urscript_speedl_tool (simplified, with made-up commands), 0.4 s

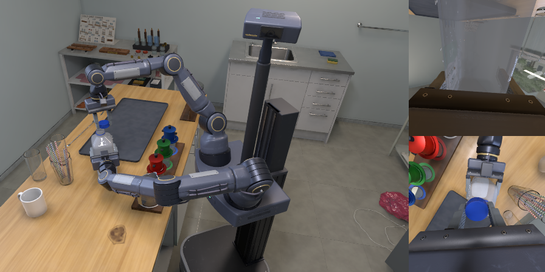R -389 697 1059, 2 100 -2, -84 0 -55, 43. L -416 843 1075, -37 0 93, -93 0 -37, 89. Base. Camera 992, 3 57 82, 100 -6 0

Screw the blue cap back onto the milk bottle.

right: speedl(in_tool([-0.040, 0.026, -0.016, -0.01, -0.03, -0.04]), a=5)
right: rq_move(167)
left: speedl(in_tool([0.000, 0.000, 0.000, 0.00, 0.00, 0.00]), a=5)
left: rq_move(56)
set_base([0.000, 0.000, 0.000])
